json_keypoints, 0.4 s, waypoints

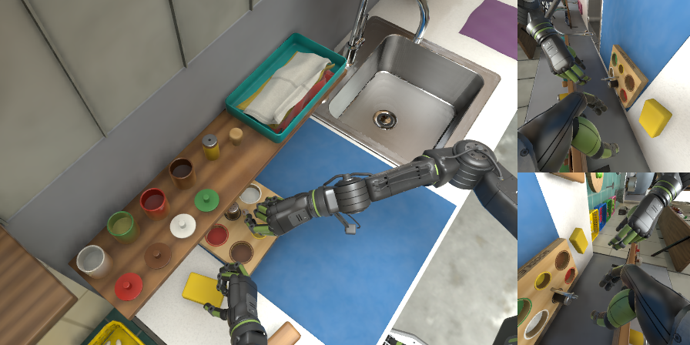R 647 -10 180, 83 -3 -56, 4 100 0, 47, tips 15 16 125, 24 77 125, 6 78 125, -10 40 66, -21 39 60. L 610 187 166, 77 18 -61, -22 97 0, 65, tips 15 -7 125, 24 -86 126, 7 -86 125, -10 -40 66, -21 -39 59. Base. Camera 427 283 1038, 29 -38 -88, -79 -61 0
{"right": {"points": [547.6, -6.2, 247.2, 645.3, -43.6, 179.6, 648.1, 23.3, 179.7], "thumb": [15.3, 15.6, 124.7], "index": [23.9, 77.4, 125.3], "middle": [6.5, 77.7, 125.3], "ring": [-9.8, 40.0, 66.3], "little": [-21.1, 39.5, 59.7]}, "left": {"points": [517.5, 165.8, 239.3, 600.5, 228.5, 165.9, 619.3, 146.1, 165.6], "thumb": [15.0, -6.9, 124.8], "index": [23.6, -86.5, 125.9], "middle": [6.6, -86.4, 125.5], "ring": [-9.8, -40.2, 65.9], "little": [-21.4, -39.1, 59.5]}, "base": [0.0, 0.0, 0.000]}

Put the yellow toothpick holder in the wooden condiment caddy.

{"right": {"points": [545.5, 0.1, 336.4, 644.4, -45.2, 275.6, 652.1, 21.4, 275.5], "thumb": [15.1, 15.0, 124.7], "index": [23.9, 77.3, 125.3], "middle": [6.5, 77.7, 125.2], "ring": [-9.8, 40.6, 65.6], "little": [-20.8, 39.5, 59.8]}, "left": {"points": [517.6, 166.0, 239.2, 600.6, 228.6, 165.9, 619.5, 146.2, 165.5], "thumb": [15.2, -6.9, 124.9], "index": [23.7, -86.4, 125.9], "middle": [6.6, -86.9, 125.5], "ring": [-9.8, -40.0, 65.8], "little": [-21.2, -39.1, 59.5]}, "base": [0.1, -0.2, 0.000]}
